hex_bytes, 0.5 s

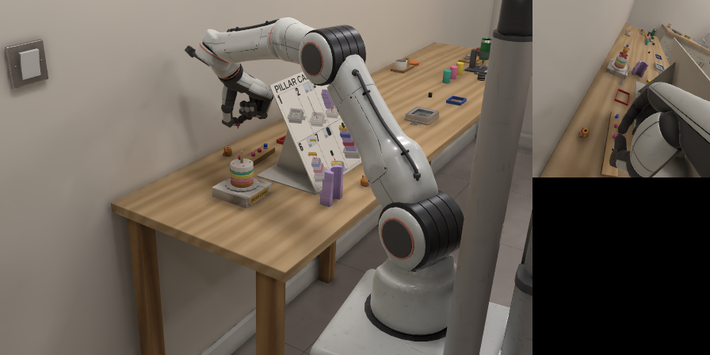R -73 621 1640, -15 98 16, 71 -1 71, 0, tips 24 52 155, 26 78 157, 9 62 97, -14 58 87, -30 57 79. Base. Camera 744, 0 43 90, 100 0 0

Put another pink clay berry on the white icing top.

84164F6018FB7FB3A5FFF800800800800800800800800800800800800800800800800800800
